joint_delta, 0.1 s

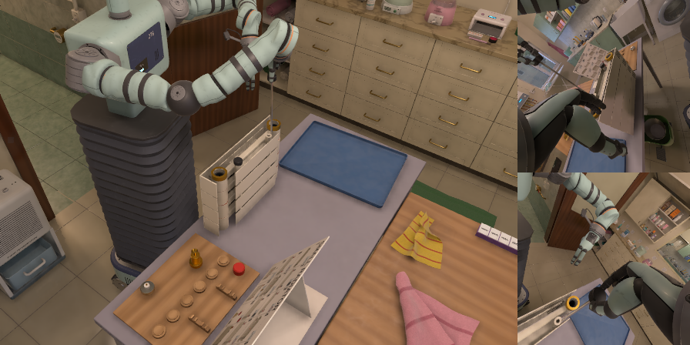R joints 85 21 -32 59 139 -123 1, 491 14 1308, -9 0 -100, -17 98 2, 12, tips 13 23 105, 13 56 105, 6 38 53. L joints 49 76 -41 133 105 -70 26, 354 167 1168, 0 0 -100, -50 87 0, 66, tips 13 1 104, 18 -79 106, 3 -78 106. Torso joints 406. Base. Camera 821 -1034 1968, -23 68 -69, 93 36 4

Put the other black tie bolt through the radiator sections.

R510493493465521484502488t501514496i502487496m500500500 L500500500500500500500501t500500500i500500500 B500500500
